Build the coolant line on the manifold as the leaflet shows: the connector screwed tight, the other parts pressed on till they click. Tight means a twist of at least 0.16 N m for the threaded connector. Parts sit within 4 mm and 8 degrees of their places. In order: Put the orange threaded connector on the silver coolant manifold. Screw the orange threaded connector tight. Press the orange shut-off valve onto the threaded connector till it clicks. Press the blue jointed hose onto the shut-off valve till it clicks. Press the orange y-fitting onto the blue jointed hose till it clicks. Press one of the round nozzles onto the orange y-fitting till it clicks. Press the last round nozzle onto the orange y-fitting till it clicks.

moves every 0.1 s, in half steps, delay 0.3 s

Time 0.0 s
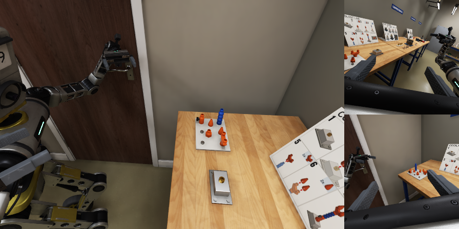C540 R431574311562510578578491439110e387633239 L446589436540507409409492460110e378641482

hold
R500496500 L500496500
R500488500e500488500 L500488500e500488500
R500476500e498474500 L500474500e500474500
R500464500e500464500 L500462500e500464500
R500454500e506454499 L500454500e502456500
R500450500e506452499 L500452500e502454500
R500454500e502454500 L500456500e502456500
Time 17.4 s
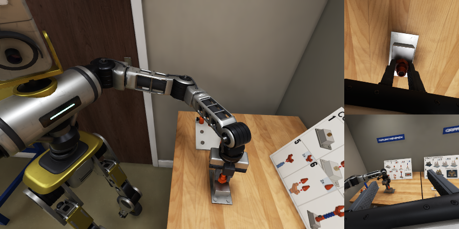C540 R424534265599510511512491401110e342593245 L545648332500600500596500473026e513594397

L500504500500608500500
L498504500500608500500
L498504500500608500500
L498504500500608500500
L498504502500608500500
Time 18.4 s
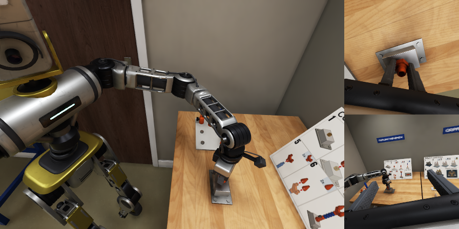C540 R424534265599510511512491401110e342593245 L545648332500600500433500426026e513591397

L498504504500608500500
L498504504500608500500
L500504504502608500500
L500504504502608500500
L500502504502608500500
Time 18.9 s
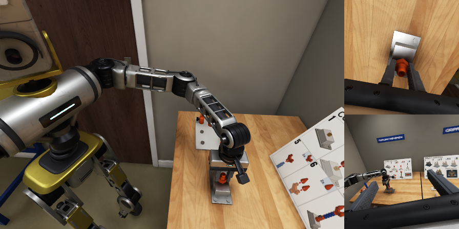C540 R424534265599510511512491401110e342593245 L545648332500600500402500518026e513590397

L500502504502606500500
L500502504502606500500
L502502504502606500500
L502502504500604500500
L502502502500588500500
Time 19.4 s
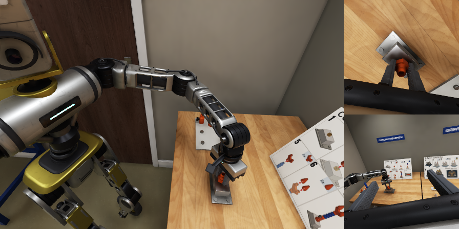C540 R424534265599510511512491401110e342593245 L545648332500600500464500593026e513589397

L502502502502568498500
L502502502500538498500
hold
hold
L502502502500500500516
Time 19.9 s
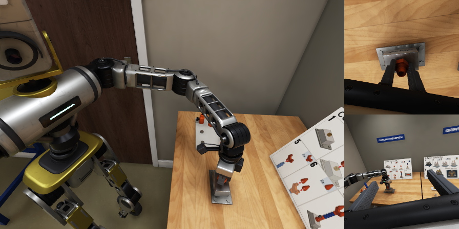C540 R424534265599510511512491401110e342593245 L545648332500600500548500588026e514588397

hold
hold
hold
L500500498500492500500
L500500500500454500500
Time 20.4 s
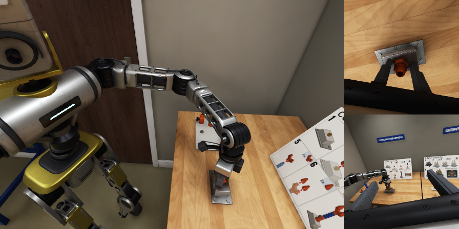C540 R424534265599510511512491401110e342593245 L545648333500600500553500585042e514588397

L500500500500412500500
L500500500500394500500
L500500500500392500500
L500500498500392500500
L500498498500392500500
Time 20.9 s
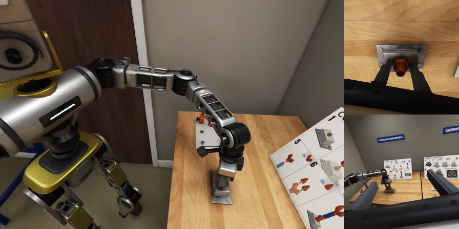C540 R424534265599510511512491401110e342593245 L545648332500600500521500598042e514588397

L500498500500392500500
L500500500500392500500
L500500500500392500500
L500498500500392500500
L500500500500392500500
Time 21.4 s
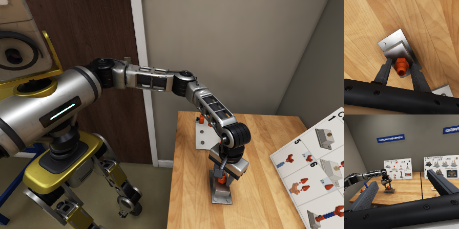C540 R424534265599510511512491401110e342593245 L545648332500600500426500568042e513589397

L500500500500392500500
L500500500500392500500
L500500500500392500500e500498502
L500500498500392500500
L500500500500392500500
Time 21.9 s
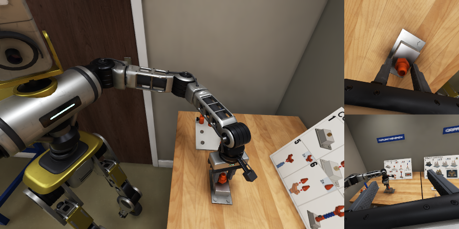C540 R424534265599510511512491401110e342593245 L545648332500600500404500471042e513590397

L498502500500392500500
L500500500500392500500
L500498500500392500500
L500500500500392500500
L500500500500392500500
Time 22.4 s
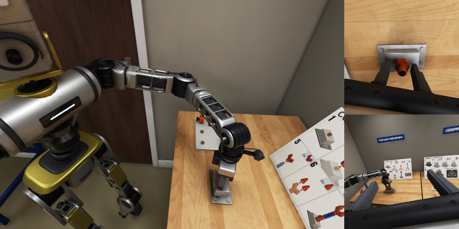C540 R424534265599510511512491401110e342593244 L545648332500600500476500403042e513591397

L500500500500392500500
L500502500500392500500
L500500500500394500500
L500500500500410500500
L500500500500432500500
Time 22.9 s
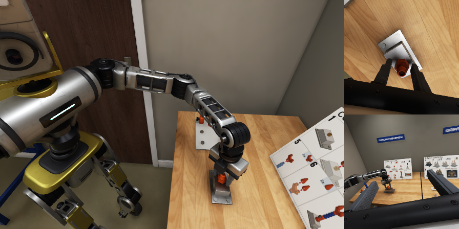C540 R424534265599510511512491401110e342593244 L545648332500600500572500430042e513593397

L500500500500462502500
L500500500500486502500
L500500500500498500500
hold
hold
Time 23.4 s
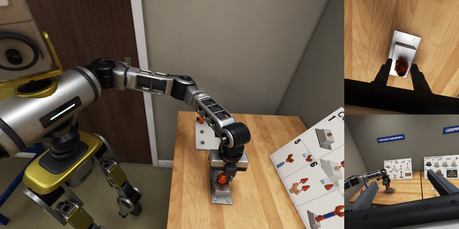C540 R424534265599510511512491401110e342593244 L545648332500600500600500496042e513594397

L500500500500500500460
L500500500500500500460
L500500500500500500473
hold
L500500500500508500500
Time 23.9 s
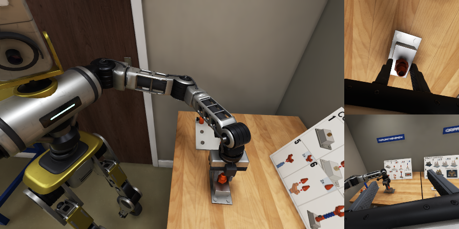C540 R424534265599510511512491401110e342593244 L545648332500600500600500497027e513594397

L500500500500546500500
L500500500500588500500
L500500500500606500500
L500500500500608500500
L500500500500608500500
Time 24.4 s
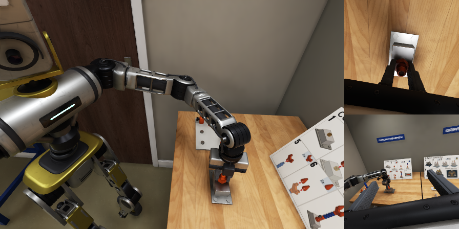C540 R424534265599510511512491401110e342593244 L545648332500600500596500473026e513594397

L498500500500608500500
L498500500500608500500
L498500500500608500500
L498500500500608500500
L498500502500608500500
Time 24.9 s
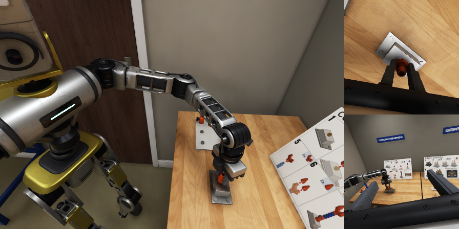C540 R424534265599510511512491401110e342593244 L545648332500600500526500403026e513592397

L498500502500608500500
L498500502500610500500
L498500502500610500500
L498500502500608500500
L500500502500608500500
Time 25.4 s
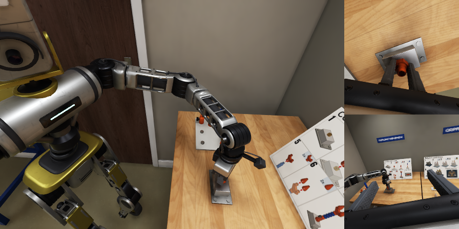C540 R424534265599510511512491401110e342593244 L545648332500600500430500429026e513591397

L500500502500608500500
L500500504500608500500
L500500504500608500500
L500500504500608500500
L500500502500608500500
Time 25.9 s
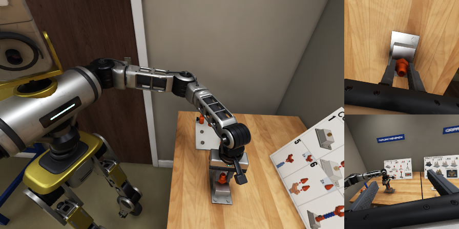C540 R424534265599510511512491401110e342593244 L545648332500600500403500525026e513590397

L500500502500608500500
L502500502500608500500
L502500502500608500500
L502500502500606500500
L502500502500590500500
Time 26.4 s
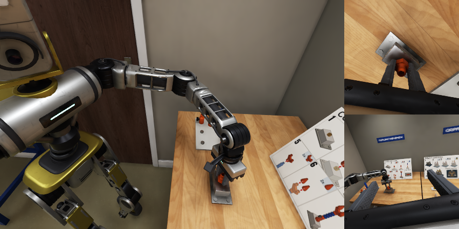C540 R424534265599510511512491401110e342593244 L545648332500600500472500596026e513589397

L502500502500568500500
L502500502500538500500
hold
L502500500500502500500
hold
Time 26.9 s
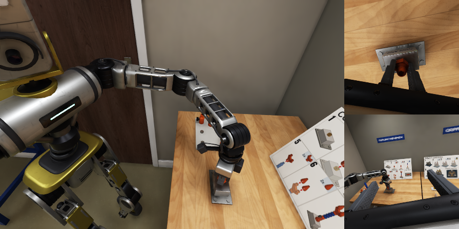C540 R424534265599510511512491401110e342593244 L545648332500600500551500586026e514588397

hold
L502500500500498500516
hold
L500500500
hold
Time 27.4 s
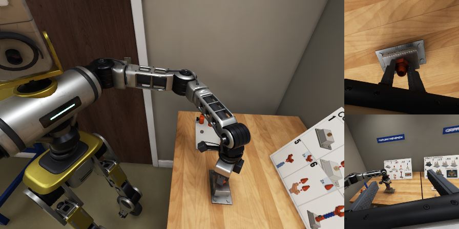C540 R424534265599510511512491401110e342593244 L545648332500600500553500585029e514588397

L500500500500492500500
L500500500500454500500
L500500500500414500500
L500500500500396500500
L500500500500392500500
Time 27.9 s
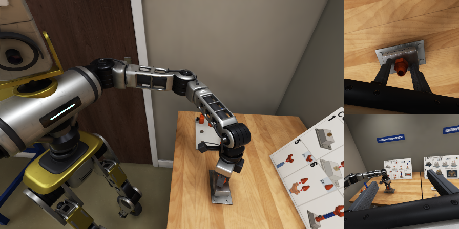C540 R424534265599510511512491401110e342593244 L545648332500600500546500589042e514588397

L498500500500392500500
L498500500500392500500
L500500500500392500500
L502500500500392500500
L500500500500392500500
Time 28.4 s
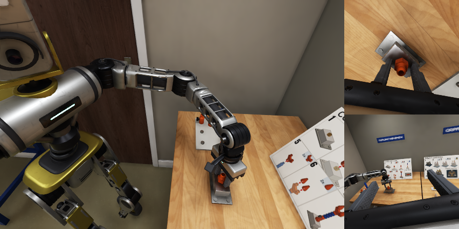C540 R424534265599510511512491401110e342593244 L545648332500600500451500587042e513589397

L500500500500390500500e500494502
L500500500500390500500
L500500500500392500500
L500500500500392500500
L500500500500392500500
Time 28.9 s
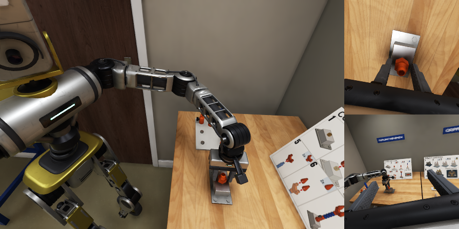C540 R424534265599510511512491401110e342593244 L545648332500600500401500512042e513589397

L500500500500392500500
L500500500500392500500
L500500500500392500500
L500502500502392500500
L500500500502392500500
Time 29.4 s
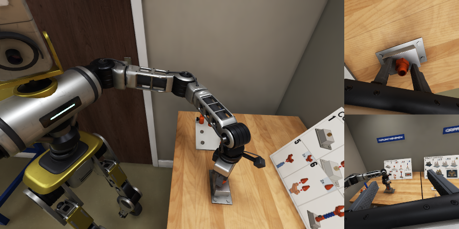C540 R424534265599510511512491401110e342593244 L545648332500600500448500415042e513590397

L500500500500392500500
L500500500500392500500
L500500500500392500500
L500500498500392500500
L500500500500394500500
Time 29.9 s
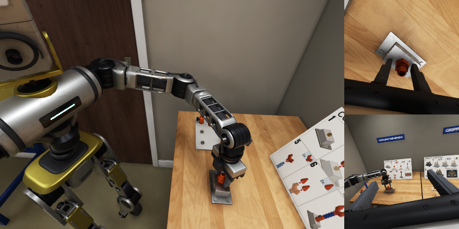C540 R424534265599510511512491401110e342593244 L545648332500600500547500412042e513592397

L500500500500410500500
L500500500500432500500
L500500500500462500500
hold
hold
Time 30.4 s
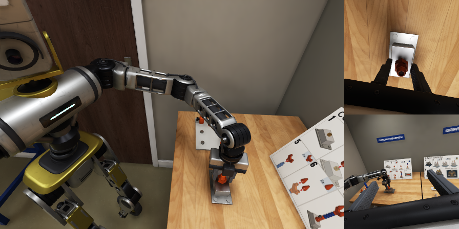C540 R424534265599510511512491401110e342593244 L545648332500600500599500486042e513593397

L500500500500500500460
L500500500500500500460
L500500500500500500467
hold
L500500500500508500500
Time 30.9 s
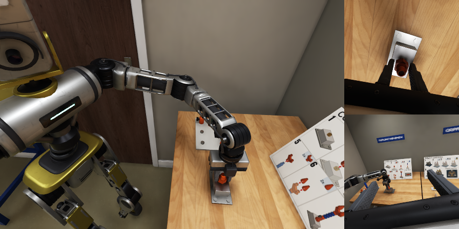C540 R424534265599510511512491401110e342593244 L545648332500600500600500497027e513594397

L500500500500546500500
L500500500500588500500
L500500500500606500500
L500500500500608500500
L500500500500608500500
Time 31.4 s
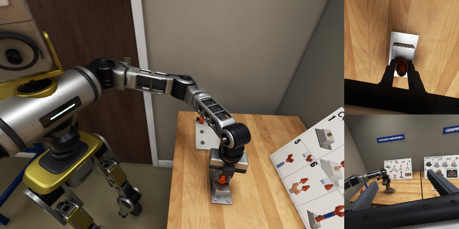C540 R424534265599510511512491401110e342593244 L545648332500600500596500473026e513593397

L500500500500608500500
L498500500500608500500
L498500500500608500500
L498500502500608500500
L498500502500608500500
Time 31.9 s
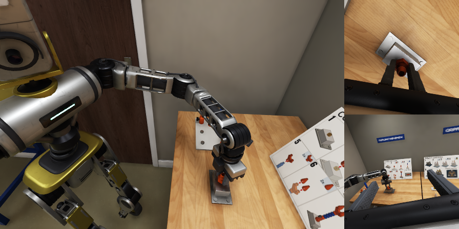C540 R424534265599510511512491401110e342593244 L545648332500600500526500403026e513592397

L498500502500608500500
L498500502500608500500
L498500502500608500500
L500500502500610500500
L500500502500610500500
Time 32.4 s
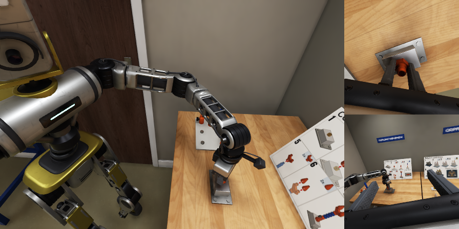C540 R424534265599510511512491401110e342593244 L545648332500600500430500429026e513591397

L500500502500608500500
L500500502500608500500
L500500502500608500500
L500500502500608500500
L500500502500608500500
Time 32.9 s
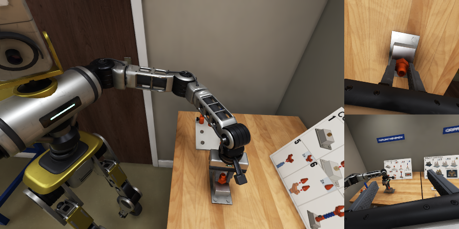C540 R424534265599510511512491401110e342593244 L545648332500600500401500515026e513589397

L500500502500608500500
L500500502500608500500
L502500502500608500500
L502500502500606500500
L502500502500590500500
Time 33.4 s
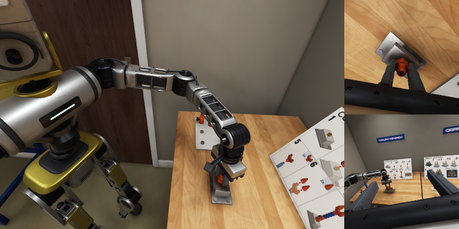C540 R424534265599510511512491401110e342593244 L545648332500600500462500593026e514589397

L502500502500568500500
L502500502500538500500
hold
L502500500500502500500
hold
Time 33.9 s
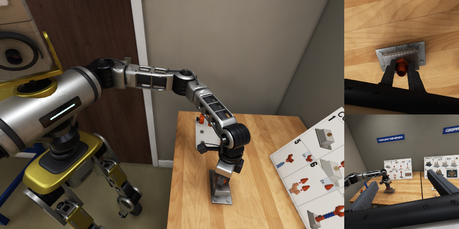C540 R424534265599510511512491401110e342593244 L545648332500600500551500586026e514588397

hold
L502500502500498500516
hold
L500500500
hold
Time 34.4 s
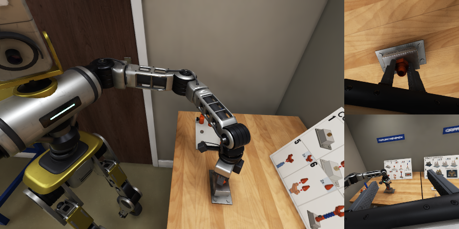C540 R424534265599510511512491401110e342593244 L545648332500600500553500585026e514588397

L498500498500492500500
L500500498500454500500
L500500500500414500500
L500500500500396500500
L500500500500392500500
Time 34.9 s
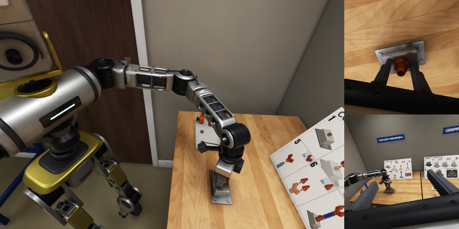C540 R424534265599510511512491401110e342593244 L545649332500600500546500589042e514588397

L500500500500392500500
L500500500500392500500
L500500500500392500500
L500500500500392500500
L500500500500390500500
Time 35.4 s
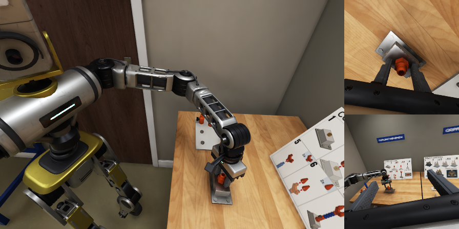C540 R424534265599510511512491401110e342593244 L545648332500600500451500587042e513589397

L500500500500390500500
L500500500500392500500
L500500500500392500500
L500500500500392500500
L500500500500392500500
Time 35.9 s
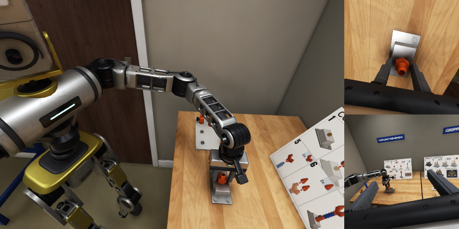C540 R424534265599510511512491401110e342593244 L545648332500600500400500501042e513590397

L500500500500392500500
L500500500500392500500e500496502
L500500500500392500500
L500500500500392500500
L500502500502392500500
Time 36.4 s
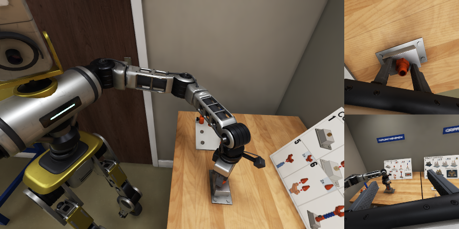C540 R424534265599510511512491401110e342593244 L545648332500600500448500415042e513591397

L500500500502392500500
L500500498500392500500
L500500500500392500500
L500500500500392500500
L500500500500394500500
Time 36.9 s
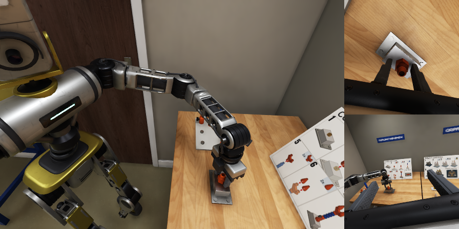C540 R424534265599510511512491401110e342593244 L545648332500600500547500412042e513592397

L498500500500410500500
L500500500500432500500
L500500500500462500500
L500500500
hold
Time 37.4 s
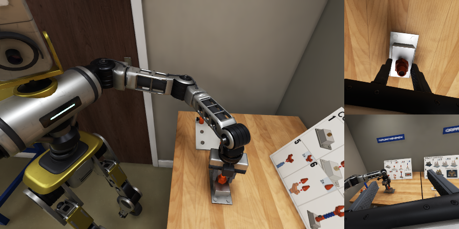C540 R424534265599510511512491401110e342593244 L545648332500600500599500486042e513594397

L500500500500500500460
L500500500500500500460
L500500500500500500460
L500500500500500500490
L500500500500508500490
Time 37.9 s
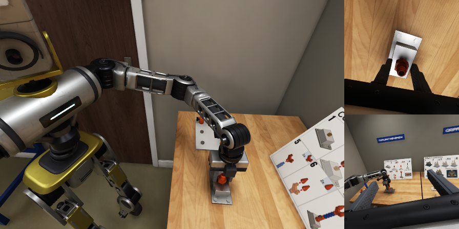C540 R424534265599510511512491401110e342593244 L545648332500600500600500497029e513594397

L500500500500546500490
L500500500500588500500
L500500500500606500500
L500500500500608500500
L500500500500608500500
